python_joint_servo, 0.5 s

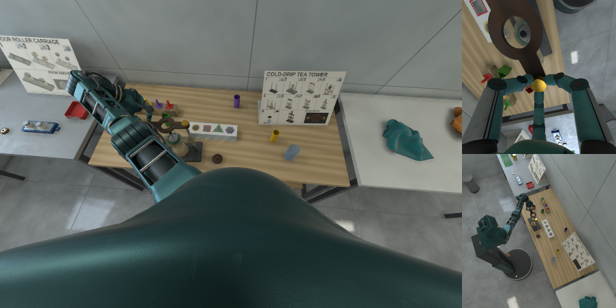R joints -50 61 39 -41 -104 -89, 498 391 292, 0 0 -100, -65 76 0, 23, tips 0 -20 151, 17 10 151, -17 10 151. Torso joints 770. Base. Camera 91 4 883, 43 2 -90, 6 -100 0
arm.servo_j([-0.873, 1.071, 0.676, -0.712, -1.813, -1.559])
arm.gripper.move(0.023)
arm.move_thumb(0.000, -0.020, 0.151)
arm.move_index(0.017, 0.010, 0.151)
arm.move_middle(-0.017, 0.010, 0.151)
torso.move(0.770)
base.move(0.000, 0.000, 0.000)

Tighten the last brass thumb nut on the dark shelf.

arm.servo_j([-0.873, 1.095, 0.625, -0.710, -1.815, -1.513])
arm.gripper.move(0.029)
arm.move_thumb(0.000, -0.022, 0.152)
arm.move_index(0.020, 0.011, 0.151)
arm.move_middle(-0.021, 0.012, 0.152)
